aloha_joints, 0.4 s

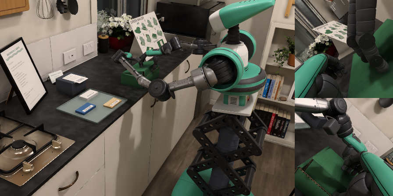R joints 77 30 -69 120 28 -88 66, 506 18 997, 28 6 -96, 94 21 28, 53, tips 15 12 125, 21 80 125, 4 80 125, -12 81 122, -27 83 110. L joints 65 15 -36 64 90 -65 -55, 638 -10 963, 13 -45 -89, -23 86 -46, 41, tips 14 -19 125, 21 -75 125, 4 -75 126, -12 -75 122, -28 -78 109. Torso joints 231. Base. Camera -172 1481 1631, 37 -81 -46, -90 -44 6
[1.130, 0.270, -0.621, 1.112, 1.565, -1.138, -0.957, 0.42, 0.014, -0.019, 0.125, 0.021, -0.075, 0.125, 0.004, -0.075, 0.126, -0.012, -0.075, 0.122, -0.028, -0.078, 0.109, 1.343, 0.516, -1.209, 2.097, 0.492, -1.528, 1.150, 0.55, 0.015, 0.012, 0.125, 0.021, 0.080, 0.125, 0.004, 0.080, 0.125, -0.012, 0.081, 0.122, -0.027, 0.083, 0.110, 0.231, 0.000, 0.000, 0.000]

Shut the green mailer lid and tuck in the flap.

[1.125, 0.273, -0.623, 1.124, 1.561, -1.132, -0.947, 0.43, 0.019, -0.018, 0.125, 0.021, -0.075, 0.125, 0.004, -0.075, 0.125, -0.012, -0.076, 0.121, -0.028, -0.078, 0.109, 1.371, 0.464, -1.159, 2.005, 0.669, -1.602, 1.082, 0.38, 0.014, 0.020, 0.124, 0.021, 0.080, 0.125, 0.004, 0.080, 0.125, -0.012, 0.081, 0.122, -0.027, 0.083, 0.110, 0.231, 0.000, 0.000, 0.000]
